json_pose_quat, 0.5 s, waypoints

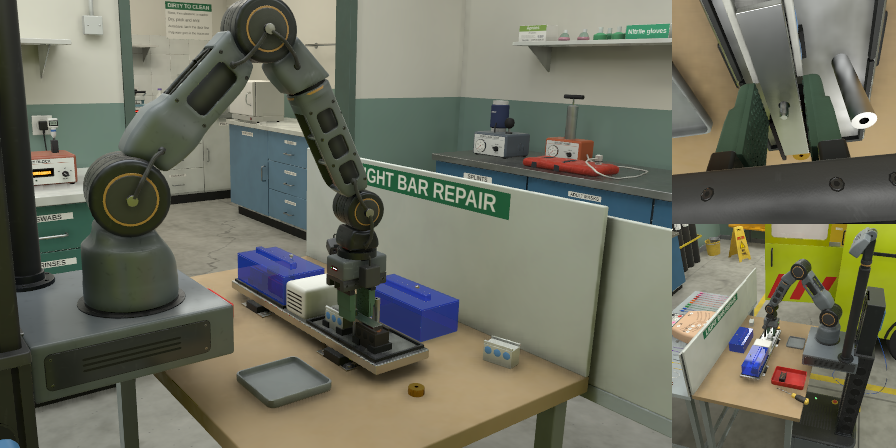R 438 -71 87, 1 0 -100, 100 0 1, 28. Base. Camera -241 -951 513, 57 79 -23, 81 -58 2
{"arm": {"position": [0.438, -0.071, 0.087], "rotation": [0.002, 0.709, 0.706, 0.003], "gripper": 0.028}, "base": [0.000, 0.000, 0.000]}

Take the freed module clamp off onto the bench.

{"arm": {"position": [0.438, -0.071, 0.101], "gripper": 0.016}}
